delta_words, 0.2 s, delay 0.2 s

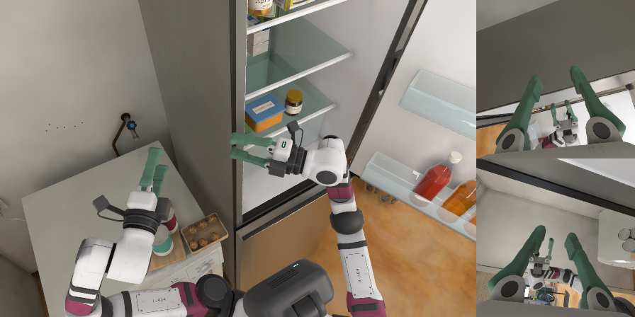R -1 579 481, -96 -1 28, -1 100 1, 36. L -169 555 415, 9 -7 99, 2 -100 -7, 50. Camera 1145, 0 79 61, 100 0 0

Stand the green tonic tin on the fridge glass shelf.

R right 9 up 7 away 1 tipaway 1 cw 1 L right 42 up 36 away 36 tipaway 12 cw 13 tipright 1 open 49
